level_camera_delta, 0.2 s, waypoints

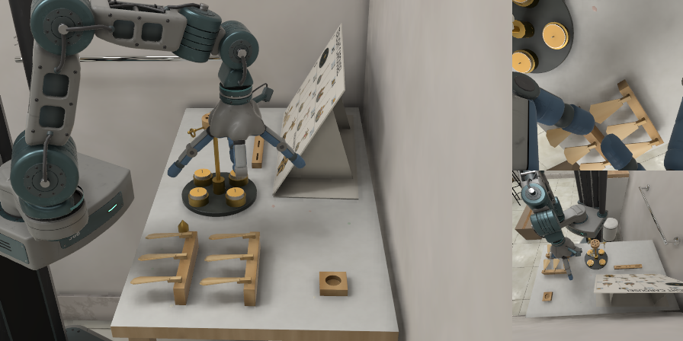R -58 651 1072, -4 100 -1, 14 0 -99, 16, tips 0 -17 126, 124 0 138, 0 18 125, -122 0 139. Base. Camera 803, -2 52 86, 100 3 0

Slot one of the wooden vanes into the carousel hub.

R514546471498511507490t500506495i495500504m500491493r504500503 B500500500
